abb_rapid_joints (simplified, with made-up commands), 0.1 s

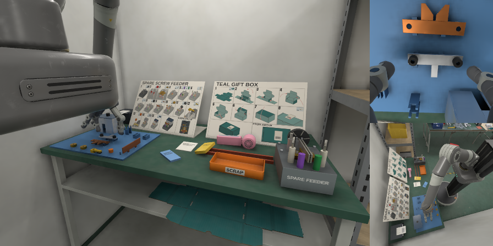R joints -19 58 24 91 -45 44 -44, 529 359 864, -1 1 -100, -6 100 1, 110, tips 0 -68 176, 30 123 159, 0 65 178, -30 125 156. Torso joints 871. Base. Camera -98 -325 1130, 87 40 -27, 42 -91 -1
MoveAbsJ [-19.4,58.2,24.3,91.4,-45.0,44.1,-44.5], v10, fine, tool0;
g_MoveTo 109.6;
Set_thumb [0.0,-67.6,175.7];
Set_index [30.3,122.8,158.7];
Set_middle [0.0,65.3,178.4];
Set_ring [-30.3,125.0,156.4];
Set_torso [871.0];
Set_base [0.0,0.0,0.0];

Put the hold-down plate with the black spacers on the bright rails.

MoveAbsJ [-20.0,58.7,24.2,90.8,-45.0,43.5,-43.9], v80, fine, tool0;
g_MoveTo 109.7;
Set_thumb [0.0,-67.9,175.6];
Set_index [30.3,125.2,156.7];
Set_middle [0.0,65.6,178.4];
Set_ring [-30.3,124.8,156.2];
